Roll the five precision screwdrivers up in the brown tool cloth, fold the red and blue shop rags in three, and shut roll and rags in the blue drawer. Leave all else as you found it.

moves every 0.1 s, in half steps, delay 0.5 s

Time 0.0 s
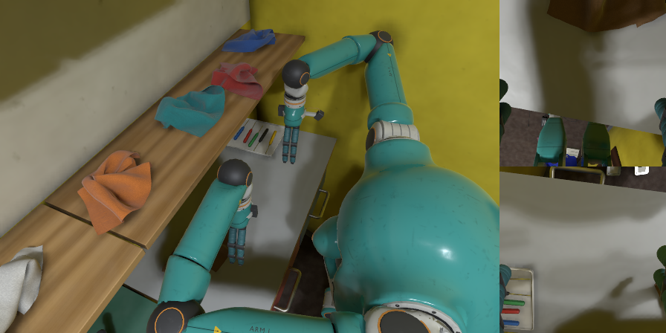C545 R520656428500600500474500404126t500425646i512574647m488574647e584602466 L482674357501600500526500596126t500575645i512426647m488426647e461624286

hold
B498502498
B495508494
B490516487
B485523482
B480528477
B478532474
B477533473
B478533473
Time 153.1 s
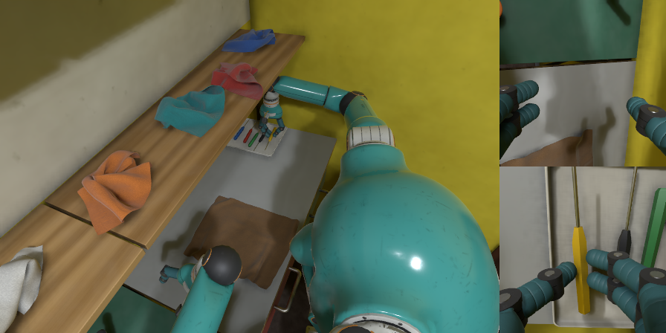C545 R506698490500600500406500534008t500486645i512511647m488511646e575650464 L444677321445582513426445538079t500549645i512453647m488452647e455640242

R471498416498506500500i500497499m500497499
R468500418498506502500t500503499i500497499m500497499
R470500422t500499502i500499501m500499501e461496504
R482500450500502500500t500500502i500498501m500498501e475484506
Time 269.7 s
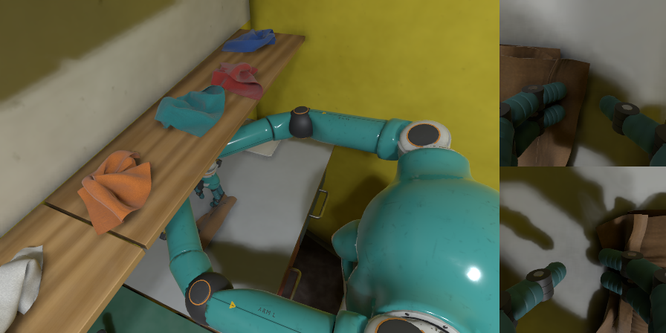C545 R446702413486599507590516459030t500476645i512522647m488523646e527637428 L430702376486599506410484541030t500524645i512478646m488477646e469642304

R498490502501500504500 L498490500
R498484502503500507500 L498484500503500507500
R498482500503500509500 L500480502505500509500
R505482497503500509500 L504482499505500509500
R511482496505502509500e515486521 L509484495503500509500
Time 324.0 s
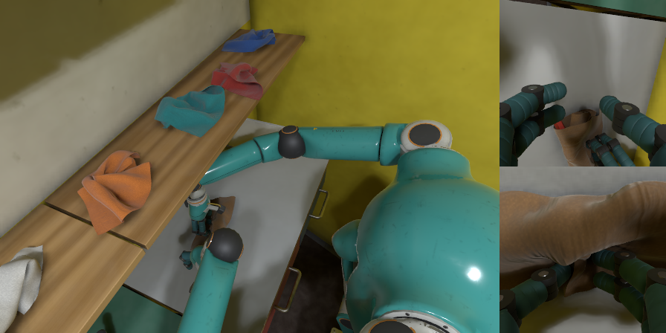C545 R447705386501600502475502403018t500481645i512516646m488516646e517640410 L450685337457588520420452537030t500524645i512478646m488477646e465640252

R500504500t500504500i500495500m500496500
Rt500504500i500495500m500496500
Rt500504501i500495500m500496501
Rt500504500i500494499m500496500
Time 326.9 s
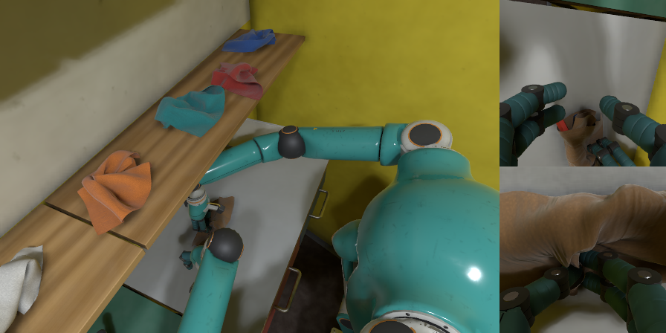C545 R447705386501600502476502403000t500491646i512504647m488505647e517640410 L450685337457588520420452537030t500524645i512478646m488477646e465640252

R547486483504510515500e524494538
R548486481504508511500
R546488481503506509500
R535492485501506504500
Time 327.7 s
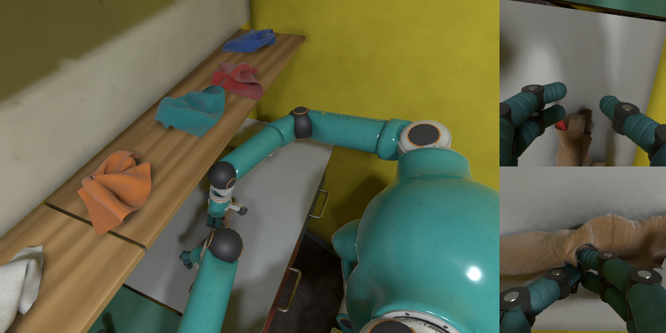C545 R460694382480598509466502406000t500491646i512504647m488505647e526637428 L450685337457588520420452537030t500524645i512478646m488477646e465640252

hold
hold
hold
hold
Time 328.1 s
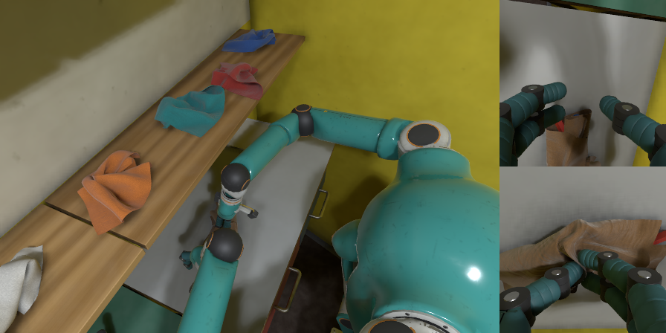C545 R466692380477597510463501407000t500491646i512504647m488505647e528637430 L450685337457588520420452537030t500524645i512478646m488477646e465640252

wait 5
R511498496500502500500
R522496491498504498500
R534496487497504495500
R541496484497504495500
R546496481497506495500
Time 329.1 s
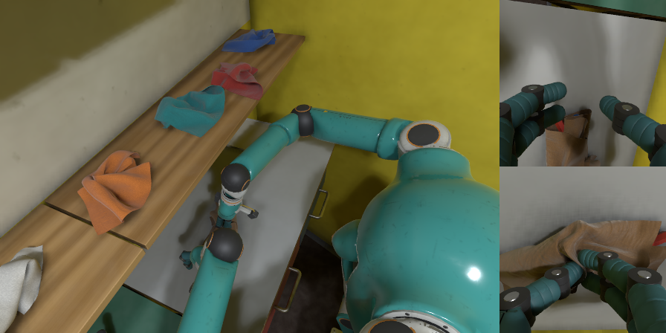C545 R466692380478597510463501407000t500491646i512504647m488505647e528637430 L450685337457588520420452537030t500524645i512478646m488477646e465640252

R546498479497506493500
R546506481495502491500
R543514483495500491500
R543518483495500491500
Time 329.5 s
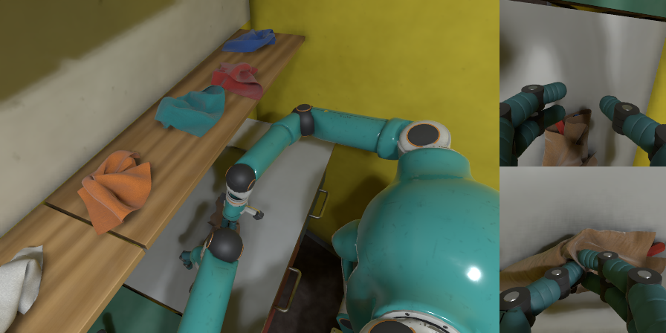C545 R471692377480597509461501408000t500491646i512504647m488505647e529637431 L450685337457588520420452537030t500524645i512478646m488477646e465640252

R541518482496500489500
R535514485497500491500
R524510490497500493500
R511504496
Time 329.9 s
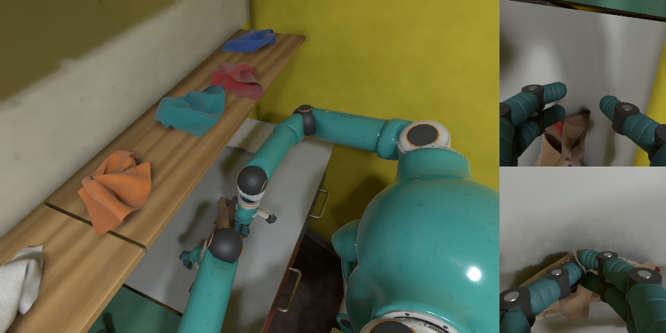C545 R481692373485599507458500409000t500491646i512504647m488505647e530639432 L450685337457588520420452537030t500524645i512478646m488477646e465640252

hold
R500500500
hold
hold
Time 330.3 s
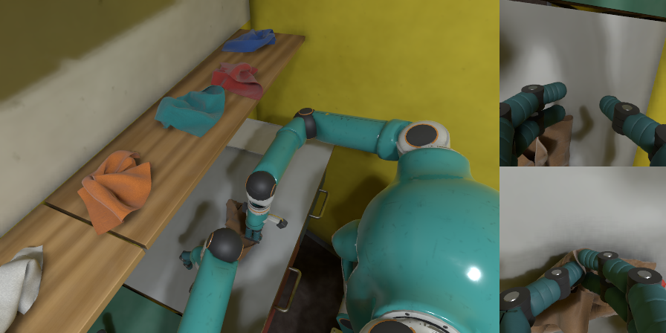C545 R489695370490599505458500409000t500491646i512504647m488505647e531642432 L450685337457588520420452537030t500524645i512478646m488477646e465640252

hold
hold
hold
hold
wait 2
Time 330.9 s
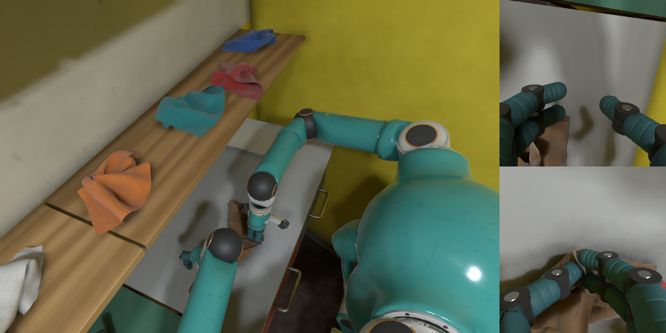C545 R490696370491600504458500409000t500491646i512504647m488505647e531643432 L450685337457588520420452537030t500524645i512478646m488477646e465640252

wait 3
R502502498498500502500 L503500509t500509500i500491500m500492500
R504504499494500501500 L503500517498500498500t500517500i500482500m500483500
R506508501490500500500 L506500525497500495500t500524500i500476500m500476500
R506508499488500502500 L509502532497500493500t500526500i500473500m500473500
R506510499486498502500 L511502534497500493500t500519500
R507510497486498502500 L509500534497500493500
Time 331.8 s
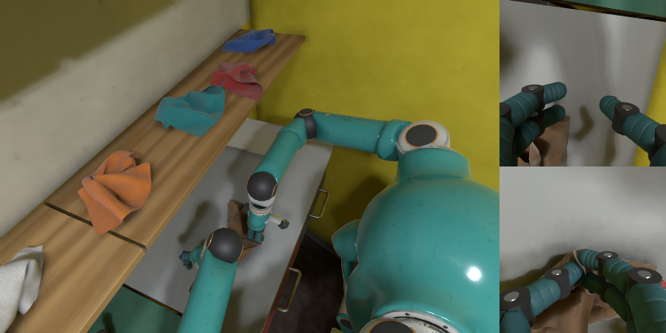C545 R490696370491600504458500409000t500491646i512504647m488505647e531643432 L450685337457588520420452537031t500524645i512477646m488476646e465640252

R508510499486500502500 L509500534497500493500
R508510499486500502500 L508500536497500493500
R508510499486500502500 L508500536499500496500i500499500
R507510497486500502500 L509502534499500496500
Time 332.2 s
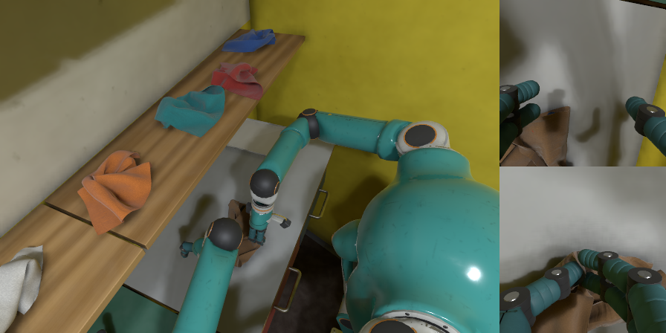C545 R491697369490599496459492409000t500491646i512504647m488505647e534645435 L452685343460590518418456537086t500552646i512450647m488449647e464641258

R507510497486498502500 L509502534497500493500
R506510499488498502500 L509500534497500493500
R506508499490500500500 L508500528499500496500
R504506499492500501500 L505500517498500498500
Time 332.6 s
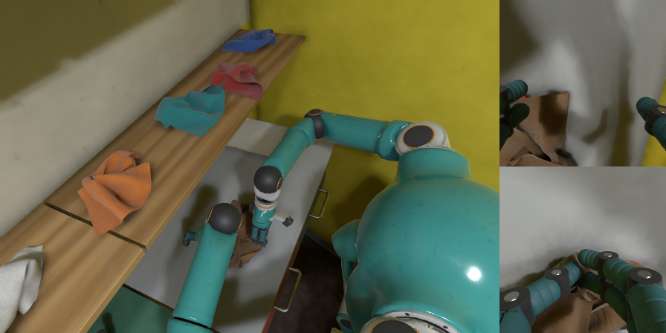C545 R492700369489598486459482410000t500491646i512504647m488505647e540648439 L454685351464592516416461538098t500558646i512443647m488443647e463642267

L503502509
hold
L500500500
hold
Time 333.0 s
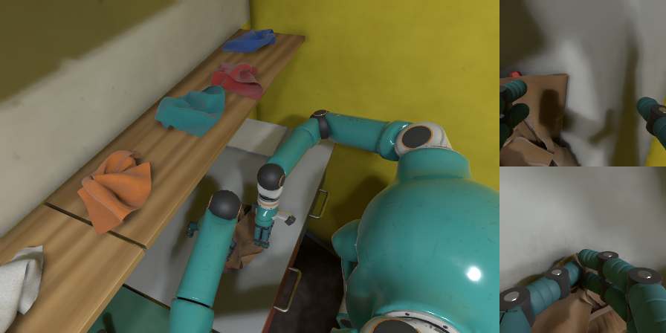C545 R494702368488596476460473412000t500491646i512504647m488505647e545651442 L456685358468594515415465539099t500558646i512443647m488443647e463642276

hold
hold
Rt500505498i500497498m500497499
Rt500493499i500510499m500510500
Rt500479500i500521500m500519500
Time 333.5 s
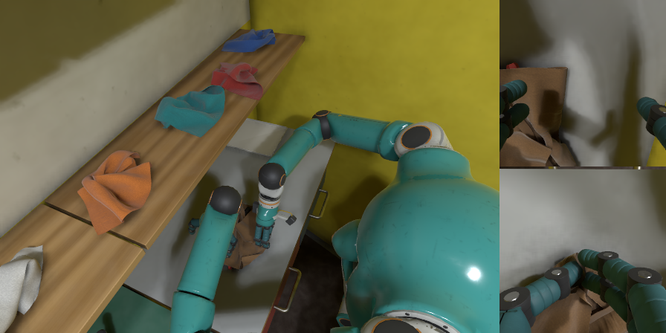C545 R494702368488596473461471413000t500491646i512504647m488505647e547652443 L456686359469594514415466539099t500558646i512443647m488443647e463642279

Rt500477500i500527500m500525500
Rt500482500i500521500m500520500
hold
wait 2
Rm500501500
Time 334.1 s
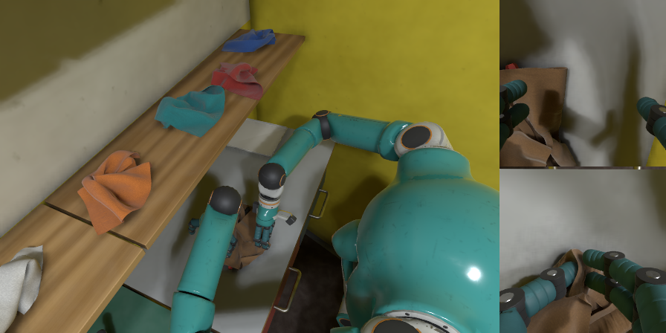C545 R494702368488596473460471413011t500484645i512512647m488513647e547652443 L456686359469594514415466539099t500558646i512443647m488443647e463642279

hold
hold
hold
R500492500502492502500
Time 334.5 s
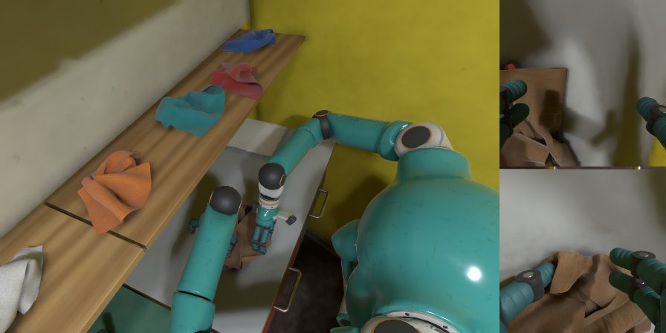C545 R494702368488596473460471413049t500466645i512533647m488532647e547652443 L456686359469594514415466539099t500558646i512443647m488443647e463642278

R500484502504484503500
R497474504507476505500
R497468506509470506500
R497468506509466506500e484464501
R495472507509466506500
R493480509509466507500
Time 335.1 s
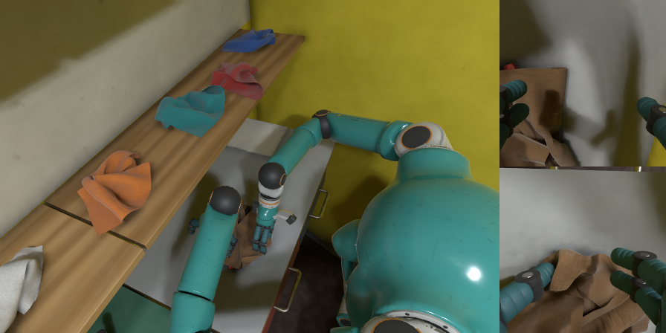C545 R494701368488596474464471411050t500466645i512533647m488533647e547652443 L456686359469594514415466539099t500558646i512443647m488443647e463642278

R491488509509468507500
R490492511509468507500
R490492511509466507500
R490492511509466507500
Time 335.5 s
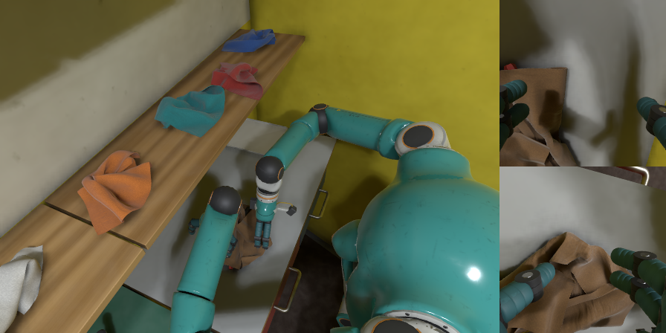C545 R494695369490597477486476404050t500466645i512533647m488533647e544646443 L456686359469594514415466539099t500558646i512443647m488443647e463642279

R491492509509468507500
R491492509509468507500
R492492511511468508500
R490492511511466508500
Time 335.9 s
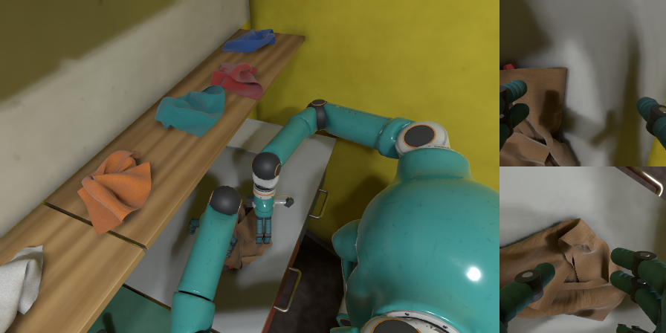C545 R492692371490598481511482402050t500466645i512533647m488533647e542642443 L456686359469594514415466539099t500558646i512443647m488443647e463642279

R490492511509466507500
R490492511509466507500
R490492511509468507500
R491492509509468507500
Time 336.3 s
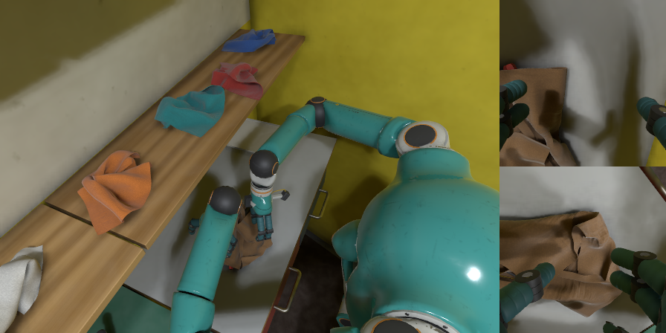C545 R490690373489598485536490407050t500466645i512533647m488533647e541639442 L456686359469594514415466539099t500558646i512443647m488443647e463642279

R491494509509466507500
R489498506507466505500
R487500506508466503500
R487502504508466501500
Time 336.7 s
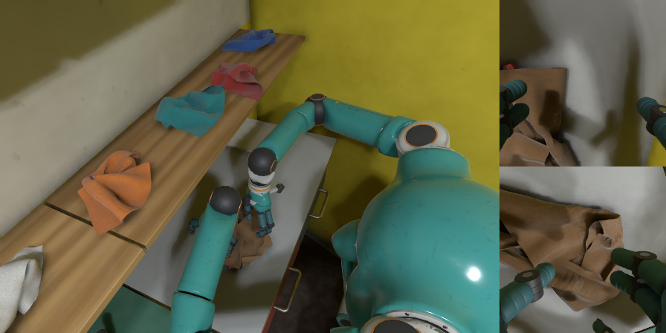C545 R488689376486598489558499419050t500466645i512533647m488533647e540637442 L456686359469594514415466539099t500558646i512443647m488443647e463642279

R487502504508466503500
R487502506508466503500
R487502506508466503500
R487502506508466503500
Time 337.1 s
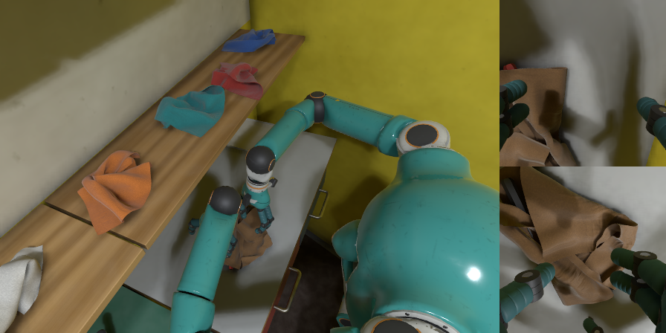C545 R485688378485598491576506436050t500466645i512533647m488533647e540635442 L456686359469594514415466539099t500558646i512443647m488443647e463642279

R487502506508466503500
R487500504508466501500
R487500504508466501500
R487502504508466503500
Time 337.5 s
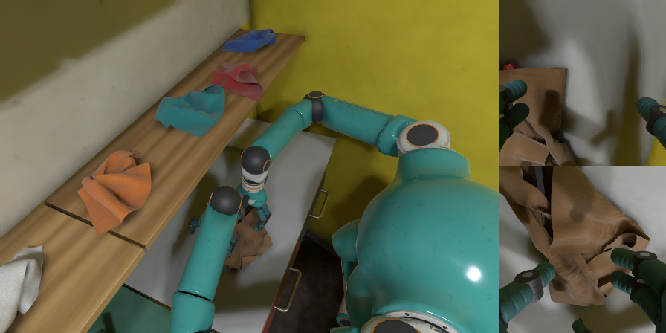C545 R482688379485599493590510458050t500466645i512533647m488533647e538634441 L456686359469594514415466539099t500558646i512443647m488443647e463642279

R489502504506466503500
R491502505506474503500
R493502505504482501500
R496500501502490500500
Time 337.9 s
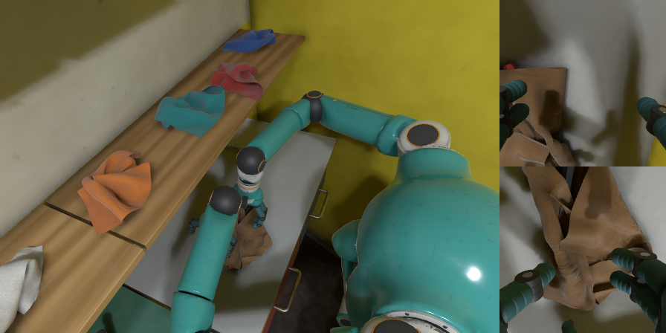C545 R480688380486599495598513483050t500466645i512533647m488533647e537633440 L456686359469594514415466539099t500558646i512443647m488443647e463642279

hold
hold
hold
R500506502500500498500
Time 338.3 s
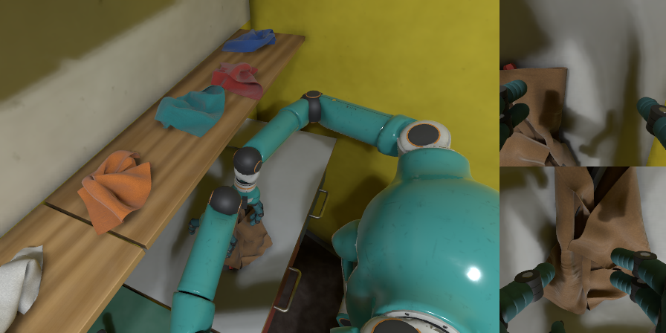C545 R477689381485599496599515505050t500466645i512533647m488533647e536632440 L456686359469594514415466539099t500558646i512443647m488443647e463642279

R497514504501500496500
R495522503501502492500
R493526503502502490500e490504488
R493528503502500490500
R493526503501500492500
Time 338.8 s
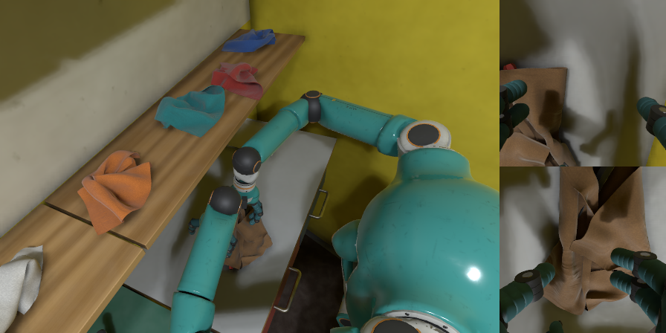C545 R477689381485599496599515508050t500466645i512533647m488533647e536632439 L456686359469594514415466539099t500558646i512443647m488443647e463642279

R498530502499500492500
R500528502497500493500
R500522502497500495500
R498514500499500496500
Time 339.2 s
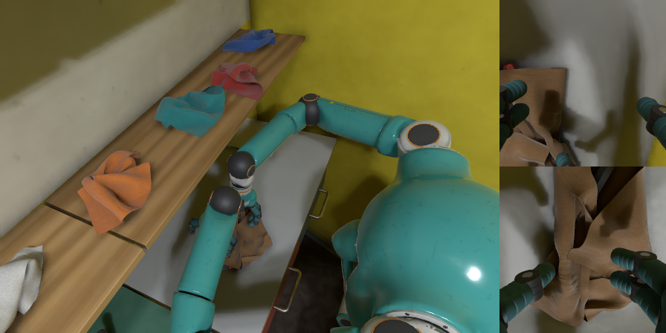C545 R476693382491600497599509507050t500466645i512533647m488533647e534633438 L456686359469594514415466539099t500558646i512443647m488443647e463642278

R498508500
hold
hold
hold
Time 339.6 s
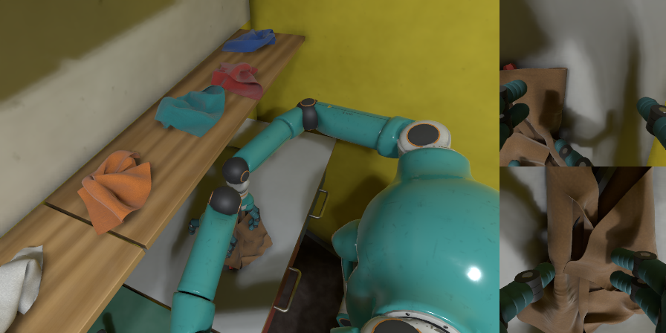C545 R476699382496600496600504507050t500466645i512533647m488533647e533636436 L456686359469594514415466539099t500558646i512443647m488443647e463642278

hold
Rt500505500i500495500m500495500
hold
Rt500505500i500495500m500495500
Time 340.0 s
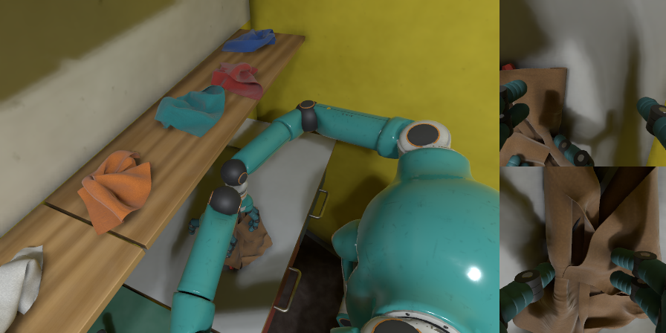C545 R476701382498600496600502507050t500466645i512533647m488533647e532637435 L456686359469594514415466539099t500558646i512443647m488443647e463642278

Rt500505500i500495500m500495500
Rt500505500i500495500m500495500
Rt500505500i500495500m500495500
Rt500505500i500495500m500495500
Rt500505500i500495500m500495500
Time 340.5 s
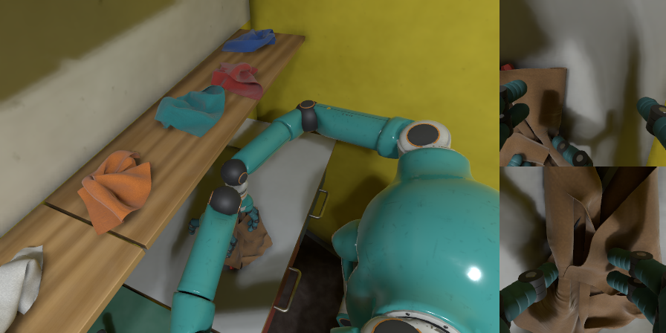C545 R476701382498600496600502507042t500470645i512529647m488529647e532637435 L456686359469594514415466539099t500558646i512443647m488443647e463642278

Rt500505500i500495500m500495500
Rt500505500i500495500m500495500
Rt500505500i500495500m500495500
Rt500505500i500494500m500495500
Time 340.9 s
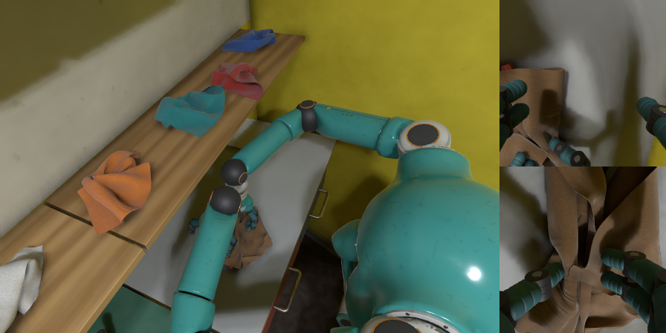C545 R476701382498600496600502507031t500476645i512524647m488523647e532637435 L456686359469594514415466539099t500558646i512443647m488443647e463642278

Rt500505500i500494500m500495500
Rt500505500i500494500m500495500
Rt500505500i500494500m500495500
Rt500505500i500494500m500495500
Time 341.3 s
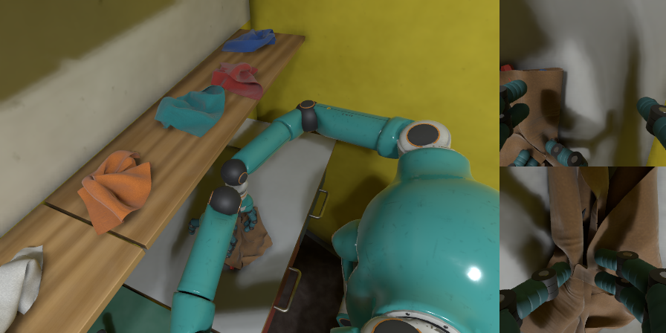C545 R476701382498600496600502507019t500481645i512518647m488517647e532637435 L456686359469594514415466539099t500558646i512443647m488443647e463642278

Rt500505500i500493500m500495500
Rt500506500i500493499m500494500
Rt500506500i500492499m500494500
Rt500507499m500494499
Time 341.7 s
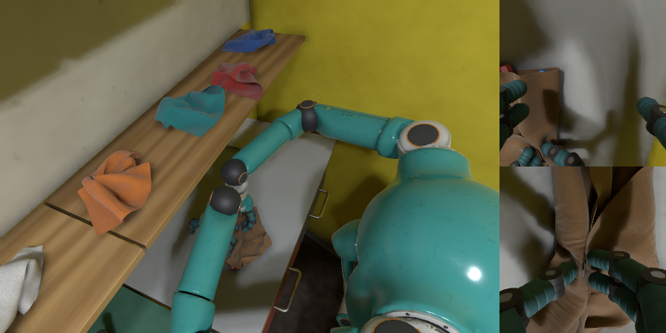C545 R476701382498600496600502507007t500487646i512511647m488512647e532637435 L456686359469594514415466539099t500558646i512443647m488443647e463642278

R500500500t500505498i500494498m500497499
Rt500509496i500491496m500495498
Rt500510495i500489495m500494497
Rm500495498
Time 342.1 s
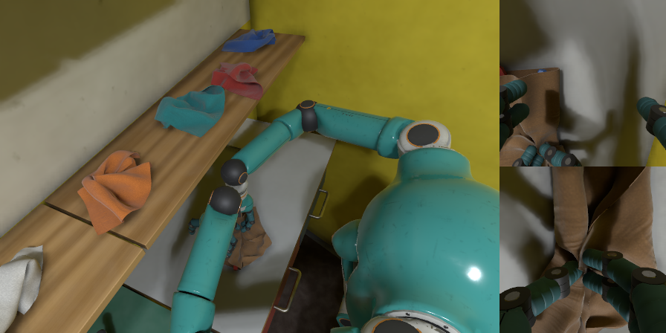C545 R476701382498600496600502507000t500491647i512507648m488506647e532637435 L456686359469594514415466539099t500558646i512443647m488443647e463642278

hold
hold
R502500500
hold
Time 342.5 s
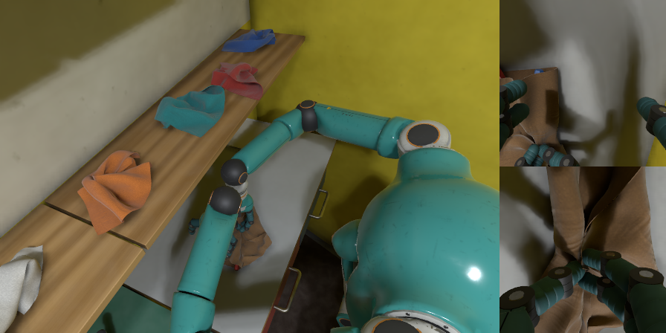C545 R476701382498600496600502507000t500494646i512507649m488502646e532637435 L456686359469594514415466539099t500558646i512443647m488443647e463642278

hold
hold
hold
hold
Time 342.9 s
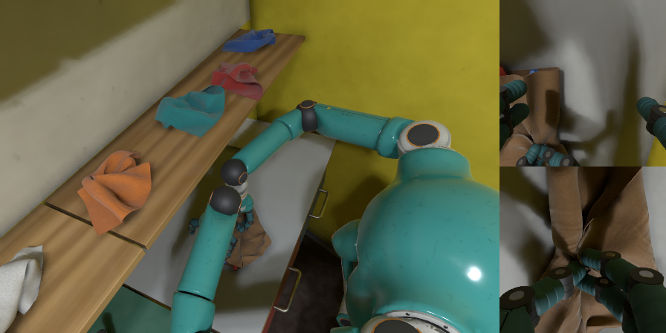C545 R476701382498600496600502507000t500494646i512506648m488500646e532637435 L456686359469594514415466539099t500558646i512443647m488443647e463642278

R502500500
hold
hold
hold
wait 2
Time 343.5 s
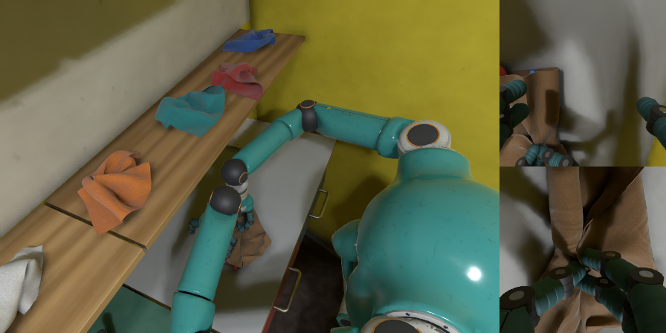C545 R476701382498600496600502507000t500494646i512506648m488500646e532637435 L456686359469594514415466539099t500558646i512443647m488443647e463642278

hold
hold
hold
hold
hold
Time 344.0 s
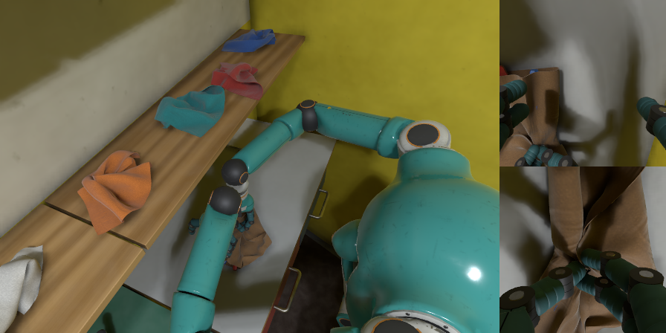C545 R476701382498600496600502507000t500494646i512506648m488500646e532637435 L456686359469594514415466539099t500558646i512443647m488443647e463642278

hold
hold
hold
hold
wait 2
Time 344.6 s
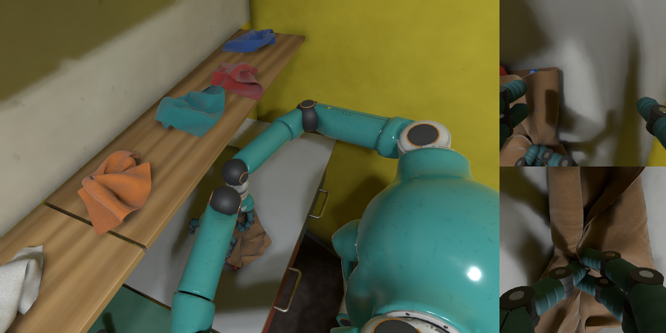C545 R476701382498600496600502507000t500494646i512506648m488500646e532637435 L456686359469594514415466539099t500558646i512443647m488443647e463642278

hold
R506490501500500502500
R512478502501500504500
R517468505503500507500
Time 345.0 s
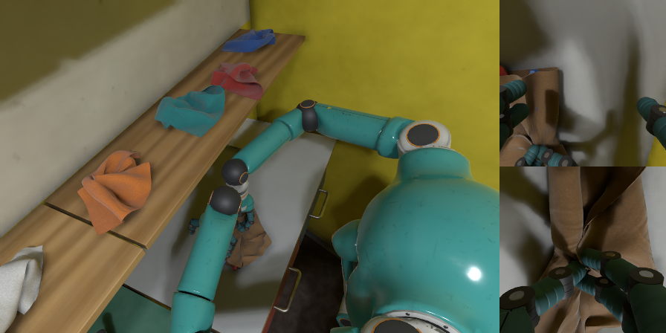C545 R476701382498600496600502507000t500494646i512506648m488500646e532637435 L456686359469594514415466539099t500558646i512443647m488443647e463642278

R523464506503502507500
R533470507501506504500
R541478511500508500500
R544484513500510498500
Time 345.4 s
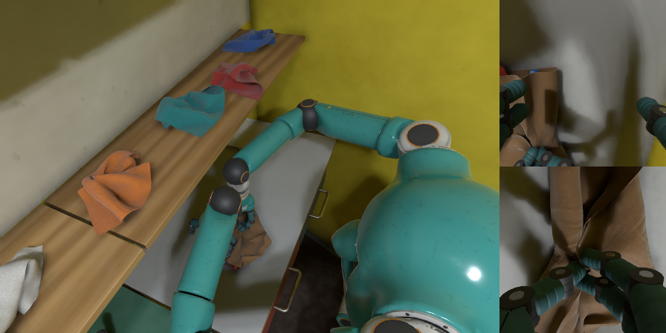C545 R477699382497600496600503507000t500494646i512506648m488500646e533637436 L456686359469594514415466539099t500558646i512443647m488443647e463642278

R544486513500510498500
R537490510500508500500
R525494506498506500500
R512496502
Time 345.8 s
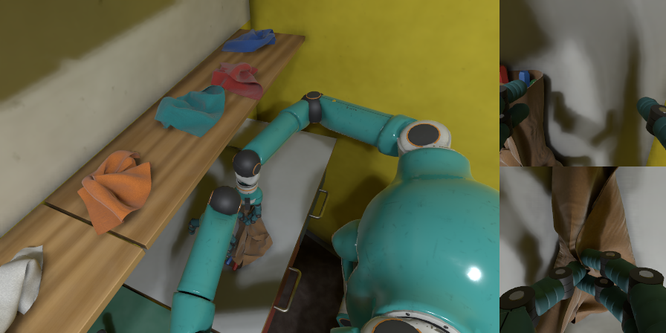C545 R483693384493600497600507504000t500494646i512506648m488500646e537633440 L456686359469594514415466539099t500558646i512443647m488443647e463642278

hold
R500500500
hold
hold
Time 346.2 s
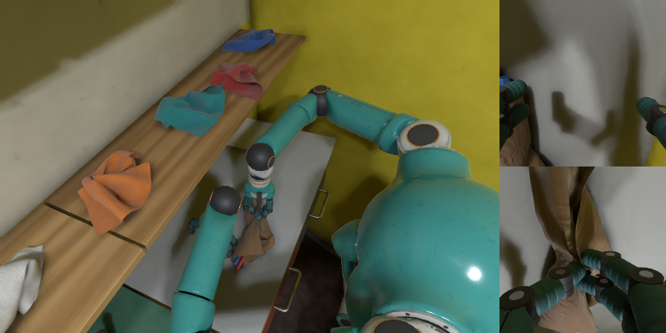C545 R491690386493600498600507498000t500494646i512506648m488500646e542631445 L456686359469594514415466539099t500558646i512443647m488443647e463642278

R489500504502504500500
R476502508502508502500
R464502510501512506500
R457504513501516508500
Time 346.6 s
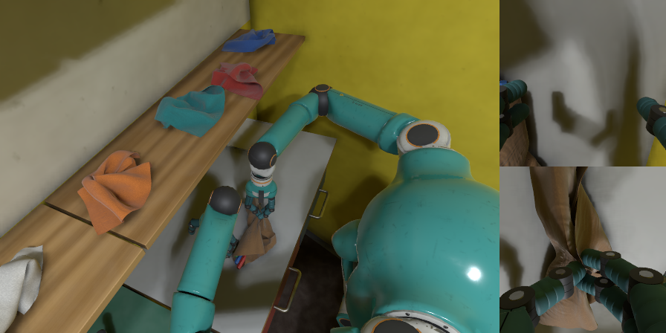C545 R492690386493600497600507497000t500494646i512506648m488500646e543631446 L456686359469594514415466539099t500558646i512443647m488443647e463642278

R453504515501518508500
R453506515501520506500
R453510515501520508500
R453514515501520508500
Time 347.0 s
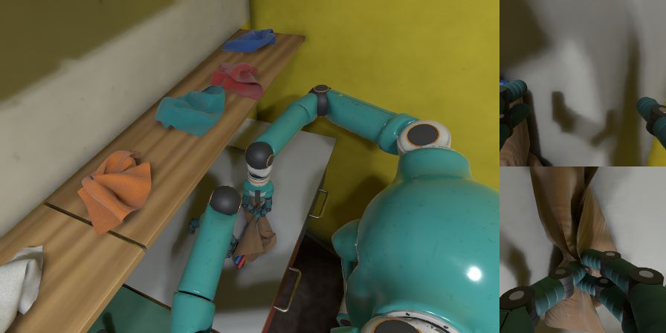C545 R489690388492600498599508493000t500494646i512506648m488500646e543631445 L456686359469594514415466539099t500558646i512443647m488443647e463642278

R453516515500522510500e487504490
R455516513501522508500
R455518515499520506500
R455518515499518504500
